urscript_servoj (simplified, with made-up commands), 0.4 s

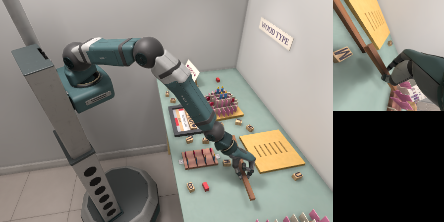R joints 64 71 72 -10 -38, 363 -648 68, -23 -38 -90, 82 -57 4, 3, tips 15 34 124, 15 61 125, 7 45 63. Torso joints 817. Base. Camera -128 -844 824, 44 61 -66, 79 -62 -5
servoj([1.1214, 1.2479, 1.2637, -0.1720, -0.6555])
rq_move(246)
set_thumb([0.015, 0.034, 0.124])
set_index([0.015, 0.061, 0.125])
set_middle([0.007, 0.045, 0.063])
set_torso([0.817])
set_base([0.000, 0.000, 0.0000])

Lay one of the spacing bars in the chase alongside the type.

servoj([1.0692, 1.1262, 1.4311, -0.2097, -0.5990])
rq_move(255)
set_thumb([0.018, 0.051, 0.118])
set_index([0.018, 0.044, 0.119])
set_base([0.000, 0.000, -0.0003])
